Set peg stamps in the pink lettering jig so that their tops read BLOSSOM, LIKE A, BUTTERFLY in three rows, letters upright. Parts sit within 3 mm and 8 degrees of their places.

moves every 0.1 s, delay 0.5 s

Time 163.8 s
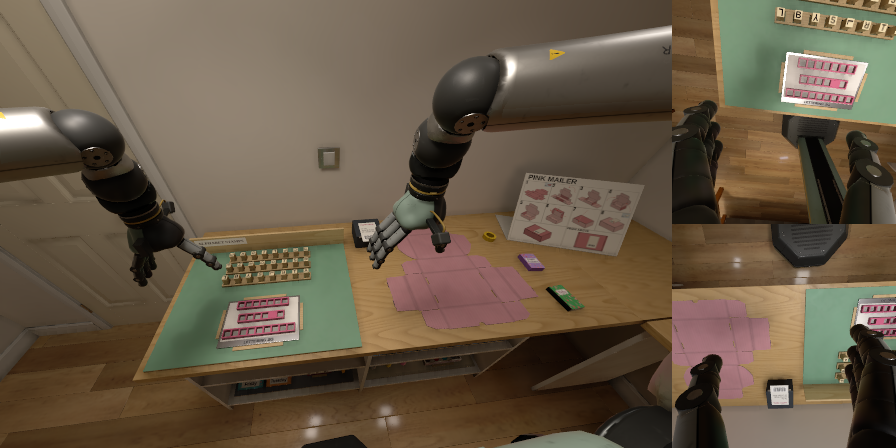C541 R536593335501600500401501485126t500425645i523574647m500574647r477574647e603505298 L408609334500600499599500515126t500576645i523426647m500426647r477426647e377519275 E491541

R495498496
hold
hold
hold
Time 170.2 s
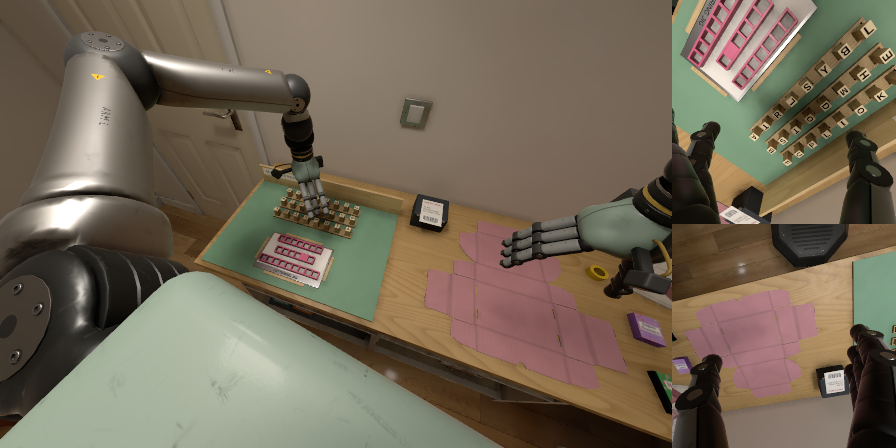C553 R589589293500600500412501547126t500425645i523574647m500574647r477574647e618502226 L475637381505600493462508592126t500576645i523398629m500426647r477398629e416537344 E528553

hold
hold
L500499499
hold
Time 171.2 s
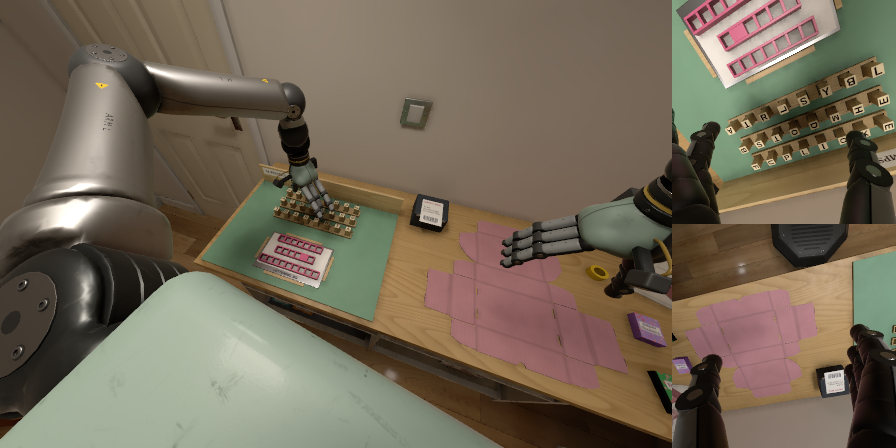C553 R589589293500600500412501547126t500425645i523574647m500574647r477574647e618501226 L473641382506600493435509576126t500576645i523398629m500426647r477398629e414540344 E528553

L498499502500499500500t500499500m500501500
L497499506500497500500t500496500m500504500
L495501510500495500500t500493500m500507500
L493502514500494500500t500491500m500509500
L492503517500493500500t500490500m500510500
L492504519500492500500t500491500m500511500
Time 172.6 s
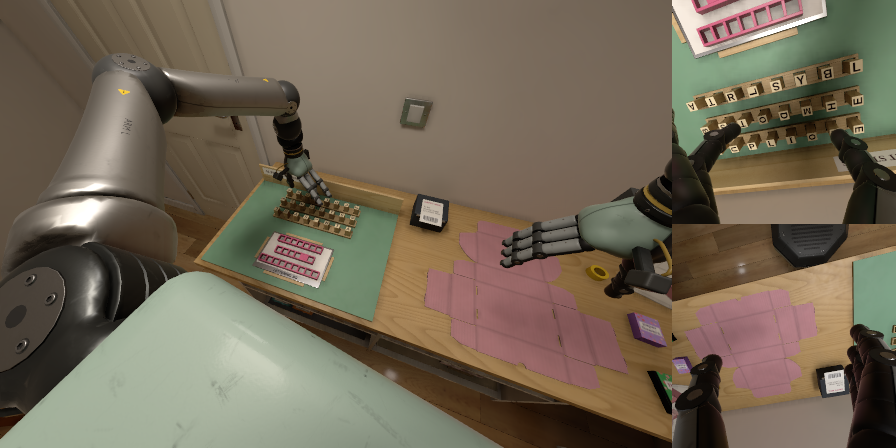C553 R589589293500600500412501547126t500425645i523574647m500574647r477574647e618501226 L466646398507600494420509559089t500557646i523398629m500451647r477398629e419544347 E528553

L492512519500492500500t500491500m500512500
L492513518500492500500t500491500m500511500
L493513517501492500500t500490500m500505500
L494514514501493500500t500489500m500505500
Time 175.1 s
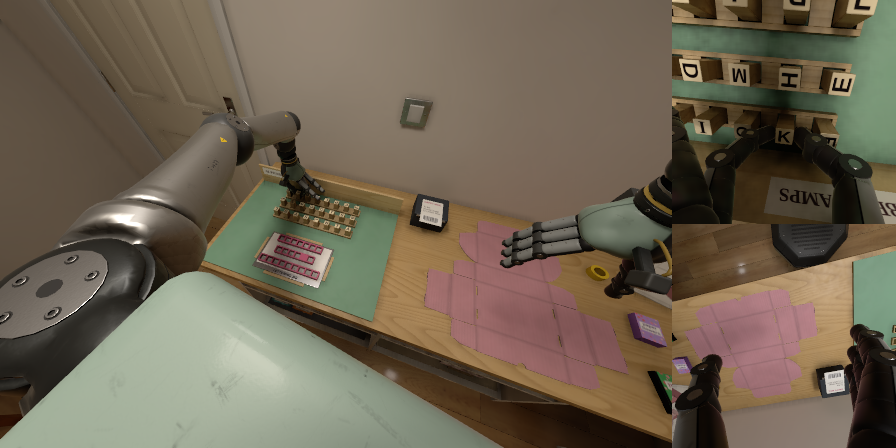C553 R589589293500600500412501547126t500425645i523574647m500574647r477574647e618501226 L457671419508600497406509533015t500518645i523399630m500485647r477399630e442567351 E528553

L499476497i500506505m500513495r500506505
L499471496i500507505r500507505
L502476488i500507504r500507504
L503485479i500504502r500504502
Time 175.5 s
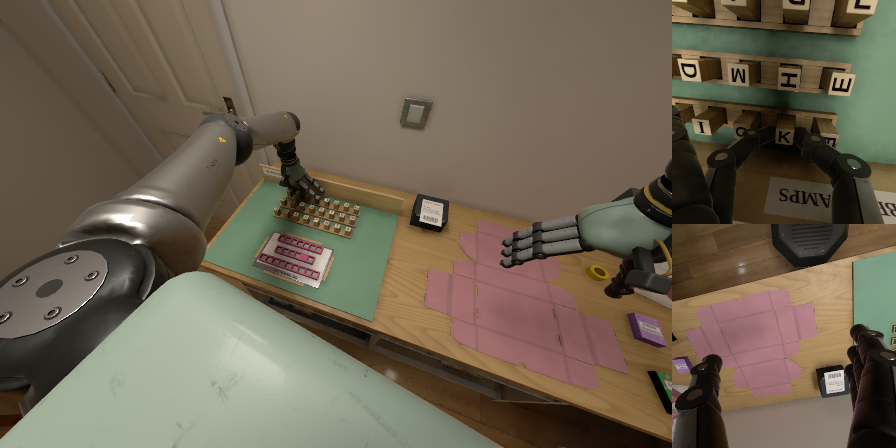C553 R589589293500600500412501547126t500425645i523574647m500574647r477574647e618501226 L457671419508600497406509533013t500517645i523402633m500487646r477402633e442566351 E528553

L506490467i500503501r500503501
L508491458499500501500i500505502r500505502
L510493451i500506503r500506503
L511495446i500506503r500506503
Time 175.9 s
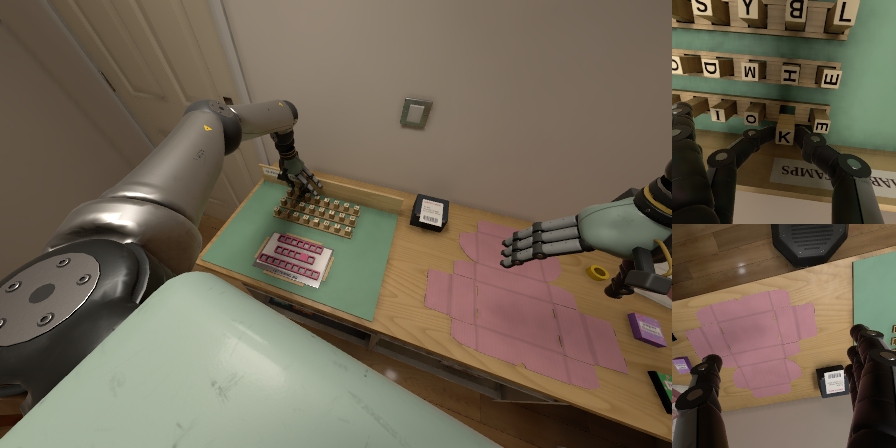C553 R589589293500600500412501547126t500425645i523574647m500574647r477574647e618501226 L457662419508600497406509533013t500517645i523409639m500487647r477409639e438560351 E528553

L511496444500500500500
L512498444
L512499446500501500500e484499491
L511501447e489500493
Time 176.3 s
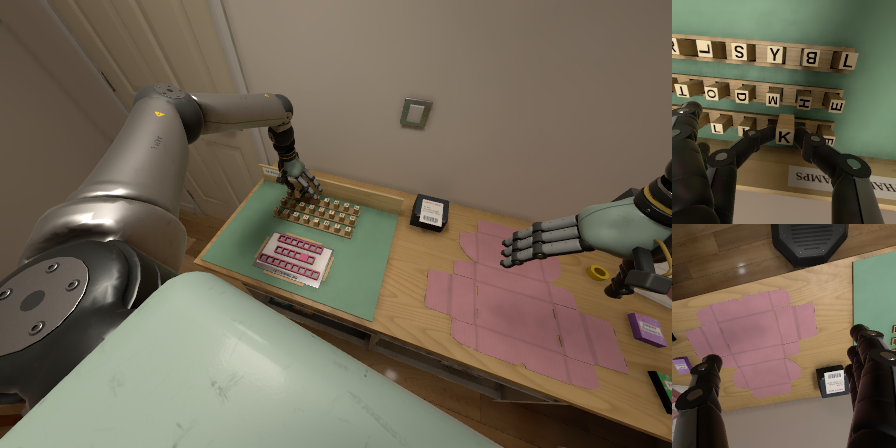C553 R589589293500600499412501547126t500425645i523574647m500574647r477574647e618501226 L460657406507600497406508533013t500517645i523416642m500487647r477416642e422554348 E528553

Re500499503 L510502451499500501500e493502496
L508503458e496503499
L507505470e501503500
L504507480e501504501
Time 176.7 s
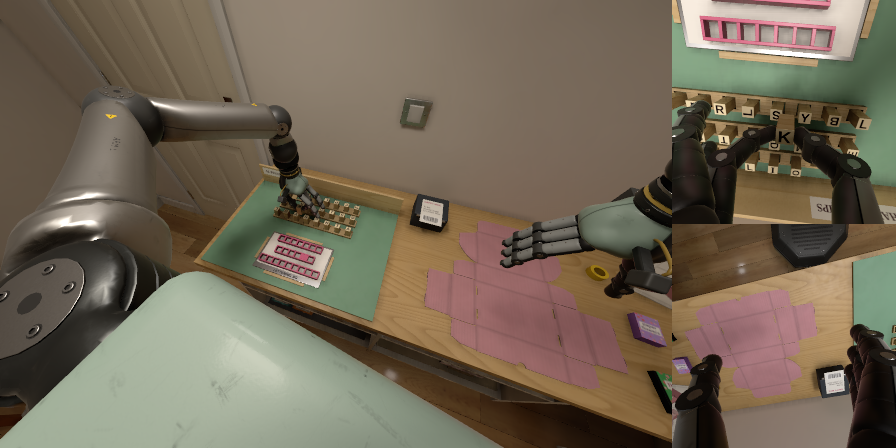C553 R589589293500600500412501547126t500425645i523574647m500574647r477574647e618502227 L465655380507600498406507533013t500517645i523421645m500487647r477421645e405553341 E528553

L502503490
hold
hold
L500509500
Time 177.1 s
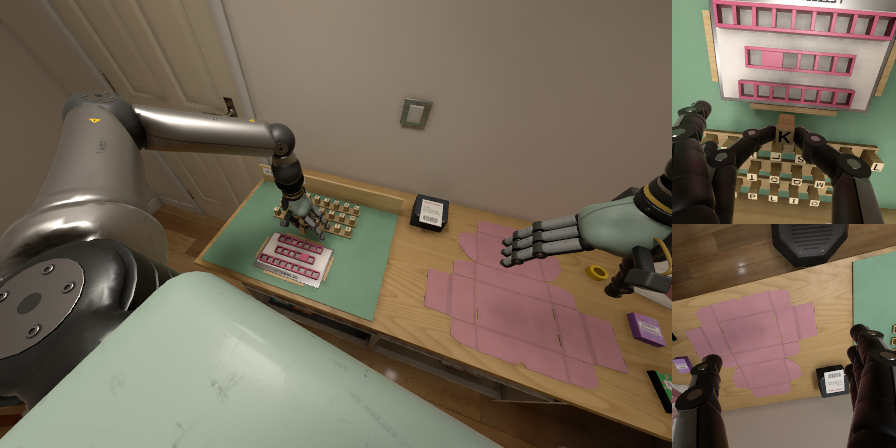C553 R589590294501600500412501547126t500425645i523574647m500574647r477574647e618502227 L469657361506600498406506533013t500517645i523421645m500487647r477421645e403555340 E528553

L500519500
L500522500
L500519500501500499500t500493498i500501500m500510497r500501500
L500513499t500498499m500503499
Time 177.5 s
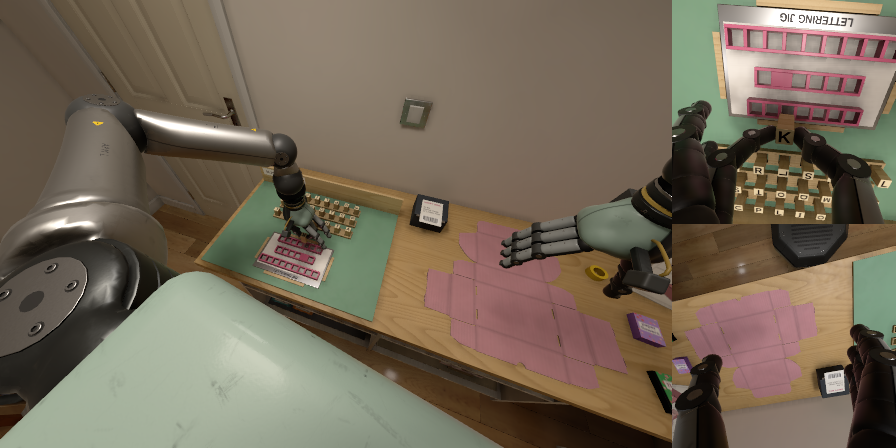C553 R589590293500600500412501547126t500425645i523574647m500574647r477574647e618502227 L470658358506600497406506533013t500517645i523421645m500487647r477421645e403555340 E528553

L500508499t500501500i500499500m500500499r500499500
Li500499500m500500499r500499500
Lt500501500m500499500
Lt500501500
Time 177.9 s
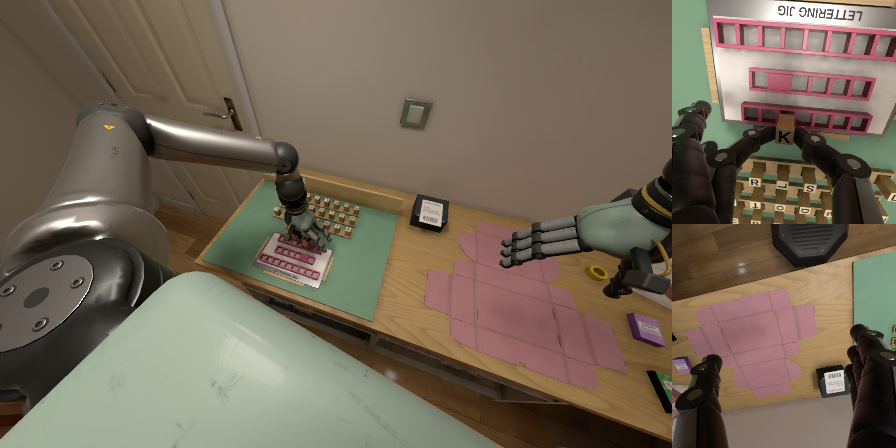C553 R589590293500600500412501547126t500425645i523574647m500574647r477574647e618502227 L470666358506600497406506533013t500517645i523421645m500486647r477421645e404558341 E528553

Lt500503500m500497500
Lt500504500m500497500
Lt500503500i500496498m500496500r500496498
L500498498t500501500i500486492r500486492
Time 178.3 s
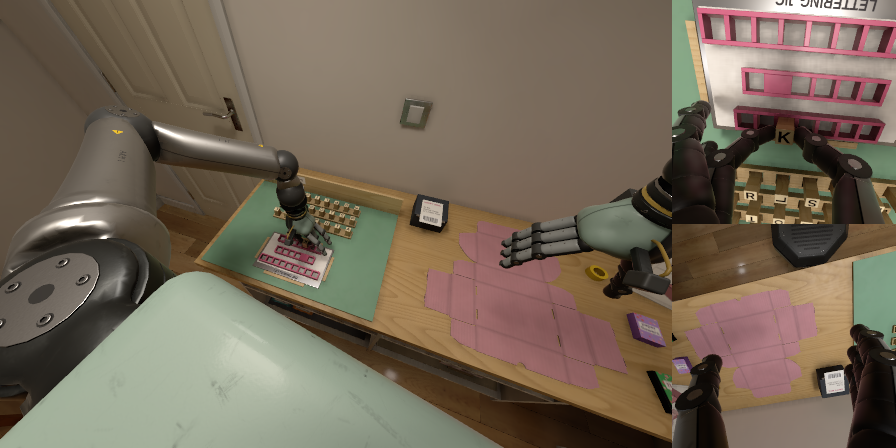C553 R589590293501600500412501547126t500425645i523574647m500574647r477574647e618502227 L470669358506600498406507534016t500518645i523421645m500485647r477421645e405560341 E528553

L500491498i500485491r500485491
L500484501i500487491r500487491
L500482509i500489492r500489492
L499484519i500491493r500491493
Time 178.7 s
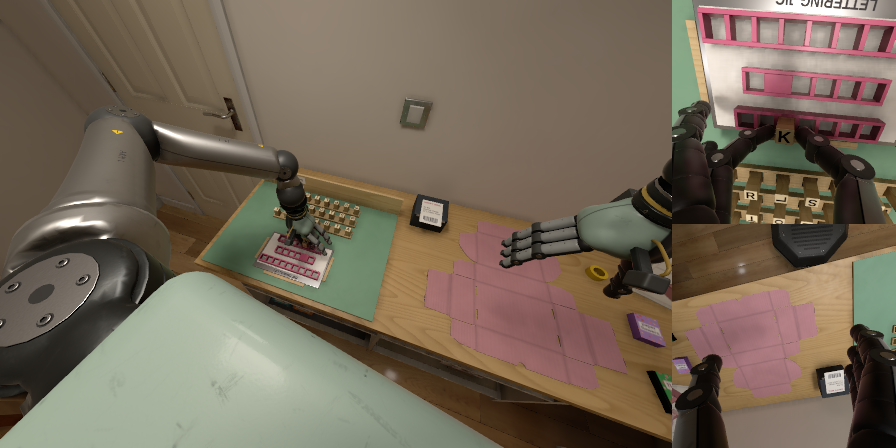C553 R589590293500600500412501547126t500425645i523574647m500574647r477574647e618502227 L470669358506600498406507533023t500522645i523420644m500481647r477420644e405559341 E528553

L498489534e511491507
L498493546
L498495555
L497497558499500499500
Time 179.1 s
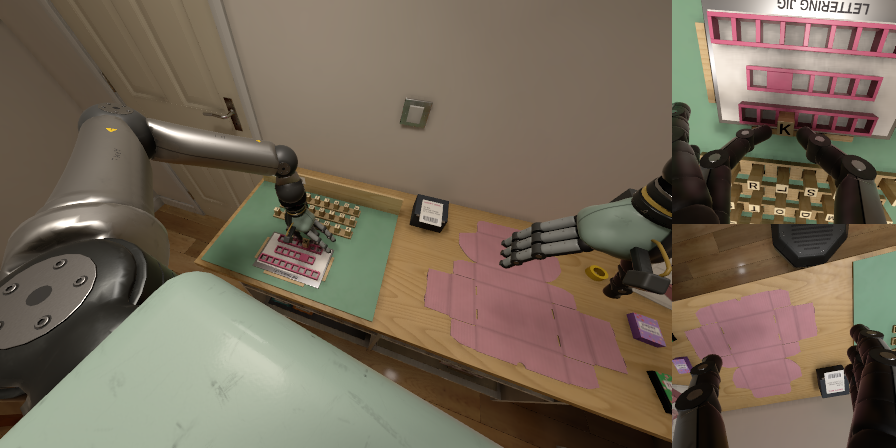C553 R589590293500600500412501547126t500425645i523574647m500574647r477574647e618502227 L470665359507600498406507534024t500522645i523405635m500480647r477405635e404558341 E528553

L497499560
L497500560
L497501554
L497503545
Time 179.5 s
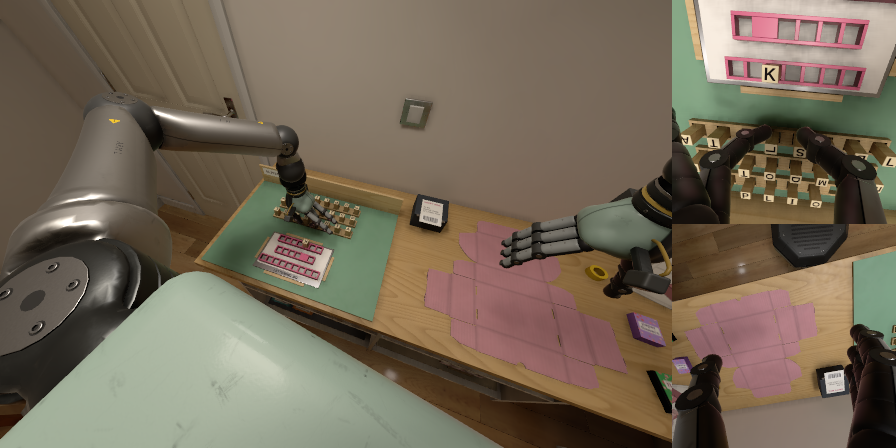C553 R589590294501600500412501547126t500425645i523574647m500574647r477574647e618502227 L469661379507600497406507534024t500522645i523398630m500480647r477398630e410555344 E528553

L498505533
L499507521
L499508510
L499508502501500500500
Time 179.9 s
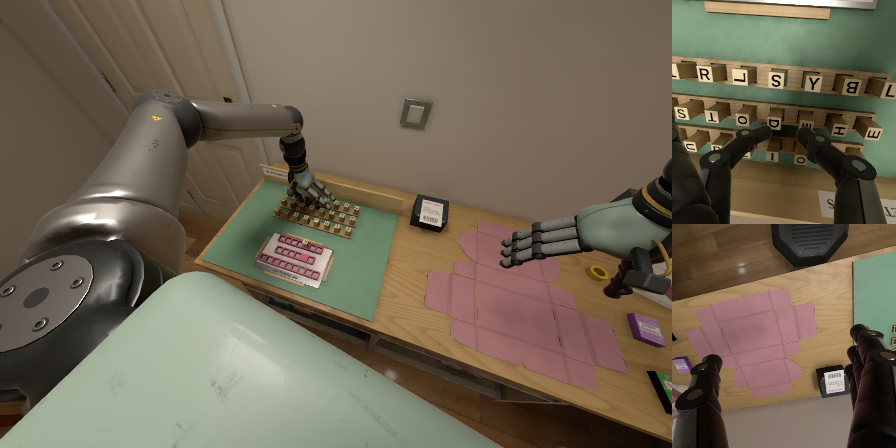C553 R589590293501600500412501547126t500425645i523574647m500574647r477574647e618502226 L468662404508600495406509534024t500522645i523398629m500480647r477398629e427557350 E528553

hold
hold
L499499498
hold
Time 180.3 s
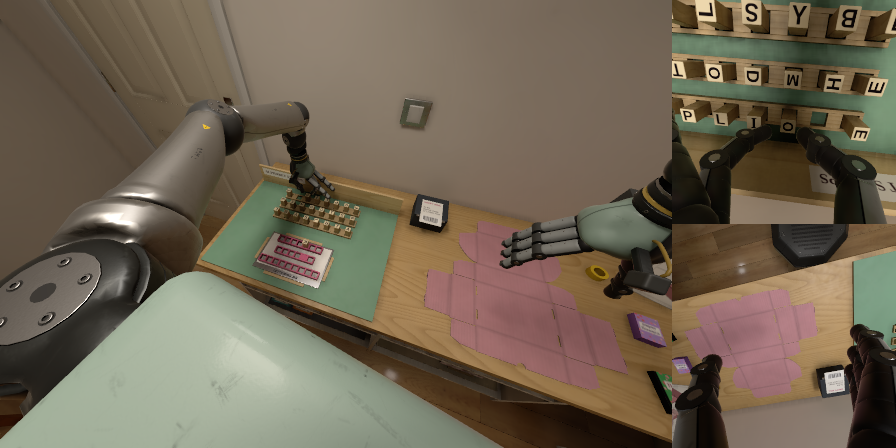C553 R589590293500600500412501547126t500425645i523574647m500574647r477574647e618502226 L467665415508600496406509534024t500522645i523398629m500480647r477398629e441563351 E528553

L500500498
L500505498
L499510498t500498500m500502500
L499510498t500495500m500506500
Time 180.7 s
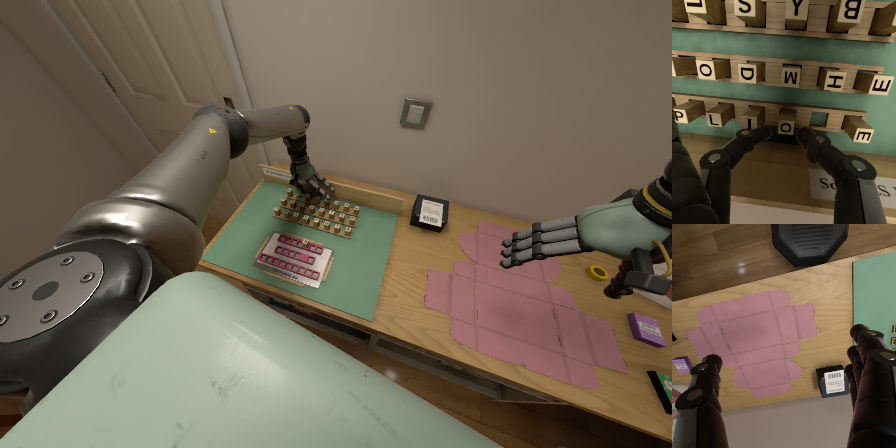C553 R589590293500600500412501547126t500425645i523574647m500574647r477574647e618502226 L467666415508600496406509534024t500522645i523398629m500480647r477398629e441564351 E528553

L500507498t500495500
L500503498t500495500m500506500
Lt500495500m500506500
Lt500498499m500505498
Lt500495498i500504503m500510496r500504503
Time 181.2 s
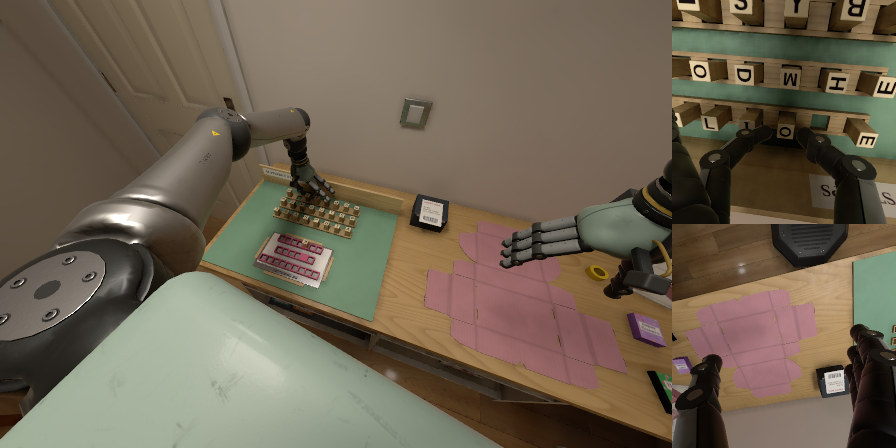C553 R589590293500600500412501547126t500425645i523574647m500574647r477574647e618502226 L467670415508600496406508534023t500521645i523398629m500481647r477398629e443566351 E528553

L500498498t500492496i500506505m500514493r500506505
L500492498i500506505m500513494r500506505
L500484498t500490497i500506505m500513495r500506505
L499476497t500490497i500506505r500506505e493482501
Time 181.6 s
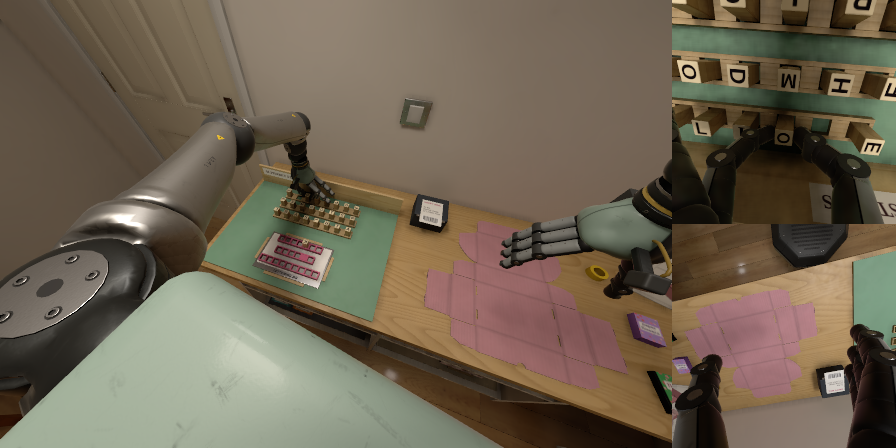C553 R589590293500600500412501547126t500425645i523574647m500574647r477574647e618502226 L467671415508600496406508534014t500517646i523398629m500485648r477398629e443567351 E528553

L499472496500501500500i500507505r500507505
L501476489500506500500i500507504r500507504
L502484480500513500500
L504489469500522500500i500505503r500505503
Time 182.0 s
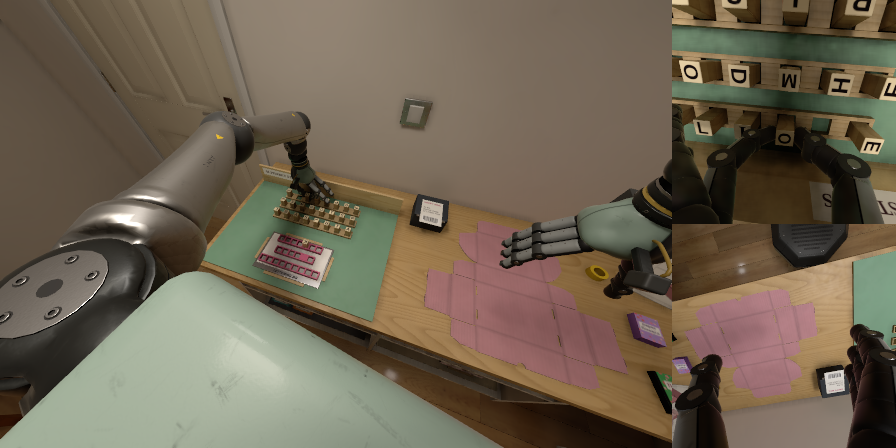C553 R589590293500600500412501547126t500425645i523574647m500574647r477574647e618502226 L467669415508600497406508534013t500517645i523404634m500487646r477404634e442565351 E528553

L505492460500530500500i500507504r500507504
L506493452500535501500
L507495448500538501500
L508497446500539500500
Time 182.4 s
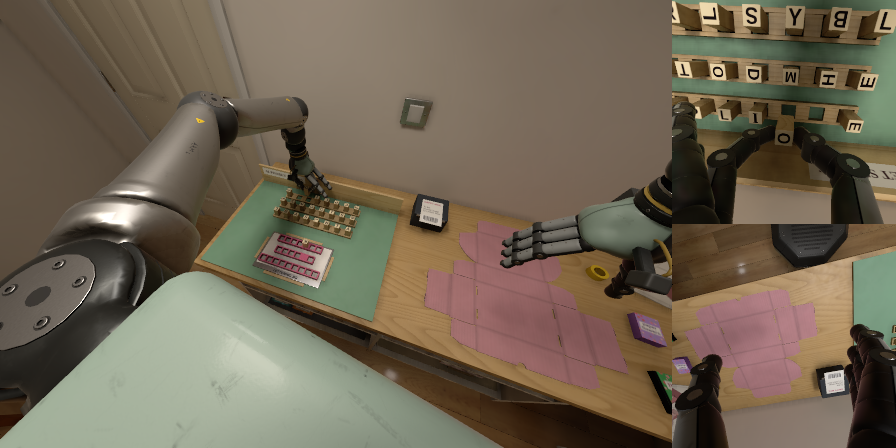C553 R589589293500600500412501547126t500425645i523574647m500574647r477574647e618501226 L468659413508600496409508540013t500517645i523412640m500486647r477412640e434555351 E528553

L508498446500539500500e486497495
L508499447500539500500
L508501448500539500500
L507502454500534501500
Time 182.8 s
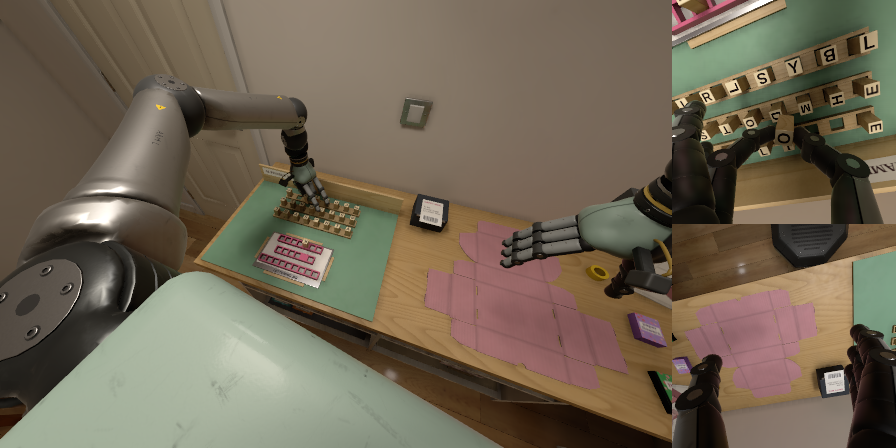C553 R589589293500600499412501547126t500425645i523574647m500574647r477574647e618501226 L470656395504600494436507577013t500517645i523419644m500486647r477419644e422549348 E528553

L505503462499528501500
L504505471499522500500
L502506480500514500500
L501503490500507500500
